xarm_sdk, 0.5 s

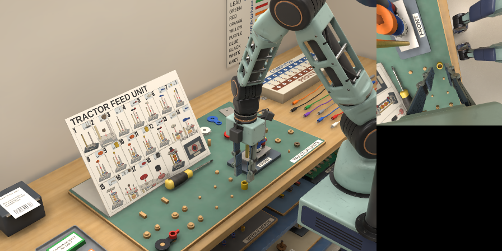R 357 50 872, 0 0 -100, -100 0 0, 35. Base. Camera -379 981 1748, 62 -59 -52, -71 -70 -4
arm.set_servo_cartesian([356.6, 50.2, 871.6, 179.8, 0.1, -90.1])
arm.set_gripper_position(213)
base.move(0.0, 0.0, 0.0)

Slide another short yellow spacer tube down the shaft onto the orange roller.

arm.set_servo_cartesian([355.0, 50.0, 857.5, 179.7, 0.3, -90.0])
